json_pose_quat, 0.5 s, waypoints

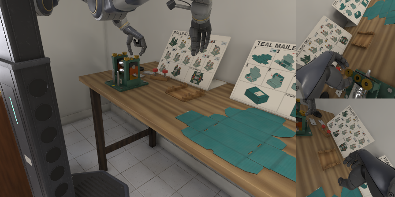R 375 -374 247, 0 0 -100, 94 35 0, 44, tips 15 17 124, 22 76 126, 4 76 126, -13 76 121, -27 78 109. L 439 -23 185, 0 1 -100, -63 77 1, 32, tips 15 -23 124, 23 -70 125, 7 -70 125, -10 -40 66, -22 -40 59. Base. Camera -405 -717 411, 74 54 -41, 59 -81 0
{"right": {"position": [0.375, -0.374, 0.247], "rotation": [0.001, 0.570, 0.821, 0.000], "gripper": 0.044, "thumb": [0.015, 0.017, 0.124], "index": [0.022, 0.076, 0.126], "middle": [0.004, 0.076, 0.126], "ring": [-0.013, 0.076, 0.121], "little": [-0.027, 0.078, 0.109]}, "left": {"position": [0.439, -0.023, 0.185], "rotation": [0.000, -0.336, 0.942, 0.004], "gripper": 0.032, "thumb": [0.015, -0.023, 0.124], "index": [0.023, -0.070, 0.125], "middle": [0.007, -0.070, 0.125], "ring": [-0.010, -0.040, 0.066], "little": [-0.022, -0.040, 0.059]}, "base": [0.000, 0.000, 0.000]}

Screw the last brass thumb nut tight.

{"right": {"index": [0.021, 0.077, 0.126]}, "left": {"position": [0.440, -0.024, 0.184], "rotation": [-0.002, -0.680, 0.734, 0.002], "thumb": [0.015, -0.023, 0.125], "index": [0.024, -0.070, 0.125], "ring": [-0.010, -0.041, 0.065], "little": [-0.022, -0.040, 0.058]}}
